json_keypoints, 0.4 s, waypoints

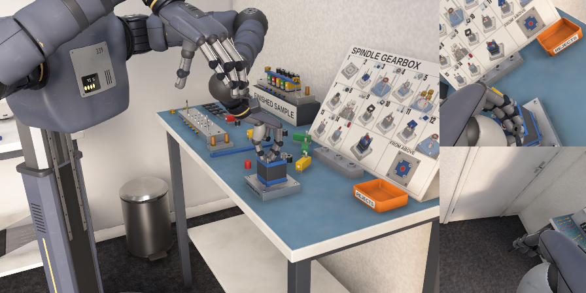R 559 -183 384, 0 0 -100, 100 0 0, 96, tips 15 -12 123, 21 106 124, 4 106 125, -13 107 122, -28 104 102. L 504 161 108, 0 0 -100, -54 -84 0, 7, tips 14 -35 124, 23 -57 125, 6 -57 125, -10 -43 56, -22 -42 51. Base. Camera 939 -806 575, -47 80 -38, 87 49 -5
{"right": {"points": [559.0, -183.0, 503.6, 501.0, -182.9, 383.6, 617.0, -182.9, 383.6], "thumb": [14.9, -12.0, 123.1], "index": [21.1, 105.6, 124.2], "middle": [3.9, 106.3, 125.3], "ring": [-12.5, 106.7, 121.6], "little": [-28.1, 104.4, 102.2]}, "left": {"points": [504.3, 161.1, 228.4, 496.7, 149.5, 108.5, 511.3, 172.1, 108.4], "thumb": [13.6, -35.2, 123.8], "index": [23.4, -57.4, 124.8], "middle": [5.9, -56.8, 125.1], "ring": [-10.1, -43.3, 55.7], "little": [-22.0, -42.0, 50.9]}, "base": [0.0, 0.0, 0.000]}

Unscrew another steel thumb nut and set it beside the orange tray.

{"right": {"points": [559.5, -183.1, 503.4, 501.4, -183.0, 383.5, 617.4, -183.0, 383.4]}, "left": {"points": [504.7, 160.9, 230.9, 496.7, 150.4, 110.9, 511.6, 171.1, 110.9], "index": [23.5, -57.5, 124.8], "middle": [6.0, -56.9, 125.2], "ring": [-10.2, -42.9, 55.8], "little": [-21.6, -42.0, 50.9]}}
